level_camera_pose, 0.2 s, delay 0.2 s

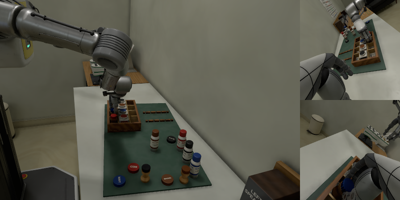R -160 553 1006, -1 100 5, -39 -5 92, 23, tips 15 30 134, 26 70 135, 7 68 135, -11 46 60. L -211 425 1369, 0 100 0, -64 0 77, 60, tips 12 -13 134, 26 -89 136, 7 -89 135, -11 -44 71. Base. Camera 636, 3 43 90, 100 -7 0
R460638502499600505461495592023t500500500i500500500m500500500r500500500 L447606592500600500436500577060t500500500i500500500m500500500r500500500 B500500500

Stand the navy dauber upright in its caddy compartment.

R460639501499600505461495592026t500499500i500501500m500502500r500499500
